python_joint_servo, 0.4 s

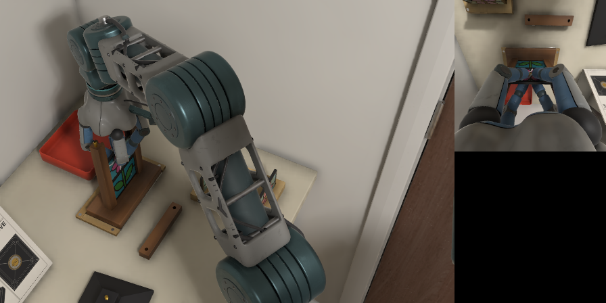R joints -9 18 30 87 0 63 -72, 652 -42 141, -1 0 -100, 45 89 -1, 17, tips 0 -18 158, 19 0 158, 0 18 158, -18 0 158. Torso joints 583. Base. Camera -13 368 1064, 43 -46 -77, -72 -69 1
arm.servo_j([-0.162, 0.319, 0.531, 1.518, 0.009, 1.097, -1.265])
arm.gripper.move(0.017)
arm.move_thumb(0.000, -0.018, 0.158)
arm.move_index(0.019, 0.000, 0.158)
arm.move_middle(0.000, 0.018, 0.158)
arm.move_ring(-0.018, 0.000, 0.158)
torso.move(0.583)
base.move(0.000, 0.000, 0.000)

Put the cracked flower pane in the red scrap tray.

arm.gripper.move(0.000)
arm.move_thumb(0.000, -0.008, 0.153)
arm.move_index(0.004, 0.000, 0.151)
arm.move_middle(0.000, 0.003, 0.151)
arm.move_ring(-0.004, 0.000, 0.151)
